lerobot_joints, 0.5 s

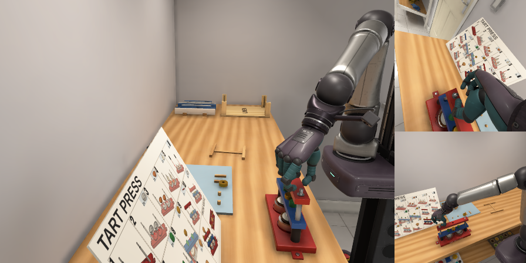R joints -63 18 -6 95 -15 33 28, 368 447 152, -1 0 -100, 77 64 0, 14, tips 18 26 107, 17 67 108, 6 43 69, -10 42 60, -22 40 54. Torso joints 565. Base. Camera 540 1051 488, 8 -94 -32, -100 -9 0
{"j1.pos": -62.6, "j2.pos": 17.5, "j3.pos": -6.5, "j4.pos": 95.1, "j5.pos": -15.2, "j6.pos": 32.8, "j7.pos": 27.8, "grip.pos": 15, "thumb_x.pos": 17.5, "thumb_y.pos": 26.0, "thumb_z.pos": 106.6, "index_x.pos": 17.4, "index_y.pos": 67.0, "index_z.pos": 108.3, "middle_x.pos": 6.2, "middle_y.pos": 43.3, "middle_z.pos": 68.5, "ring_x.pos": -10.3, "ring_y.pos": 42.2, "ring_z.pos": 59.6, "little_x.pos": -21.6, "little_y.pos": 40.2, "little_z.pos": 54.4, "t1.pos": 565.3, "forward.pos": 0.0, "left.pos": 0.0, "turn_left.pos": 0.0}

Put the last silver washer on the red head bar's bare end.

{"j1.pos": -50.0, "j2.pos": 18.3, "j3.pos": -7.2, "j4.pos": 95.5, "j5.pos": -3.8, "j6.pos": 29.9, "j7.pos": 10.1, "grip.pos": 15, "thumb_x.pos": 17.5, "thumb_y.pos": 25.6, "thumb_z.pos": 106.6, "index_x.pos": 17.4, "index_y.pos": 67.4, "index_z.pos": 107.3, "middle_x.pos": 6.2, "middle_y.pos": 43.5, "middle_z.pos": 73.3, "ring_x.pos": -10.2, "ring_y.pos": 40.9, "ring_z.pos": 64.7, "little_x.pos": -20.7, "little_y.pos": 38.4, "little_z.pos": 58.3, "t1.pos": 565.1, "forward.pos": 0.0, "left.pos": 0.2, "turn_left.pos": 0.0}
